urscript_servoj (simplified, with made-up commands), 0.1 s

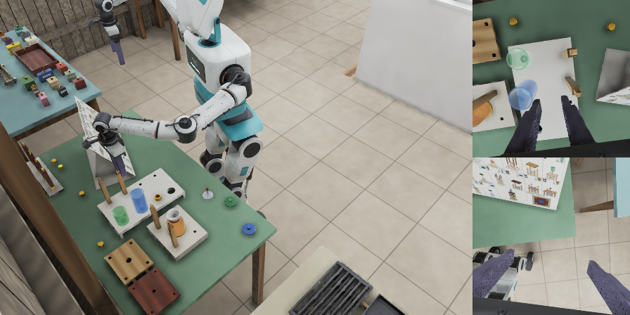R joints -18 129 27 99 127 -88 24, 410 -367 1145, 0 0 -100, 0 -100 0, 128. L joints 83 23 -71 57 75 -100 45, 603 213 965, -1 1 -100, 24 -97 -1, 35. Torso joints 387. Base. Camera 642 1389 2112, -31 -63 -72, -89 46 -3
right: servoj([-0.3092, 2.2583, 0.4770, 1.7265, 2.2225, -1.5443, 0.4209])
right: rq_move(0)
left: servoj([1.4427, 0.4093, -1.2441, 0.9892, 1.3171, -1.7422, 0.7831])
left: rq_move(185)
set_torso([0.387])
set_base([0.000, 0.000, 0.0000])

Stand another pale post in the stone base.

right: servoj([-0.3084, 2.2585, 0.4777, 1.7266, 2.2241, -1.5450, 0.4214])
left: servoj([1.4645, 0.2863, -1.2589, 0.8729, 1.3072, -1.7218, 0.7940])
left: rq_move(179)
set_base([0.000, 0.000, -0.0001])
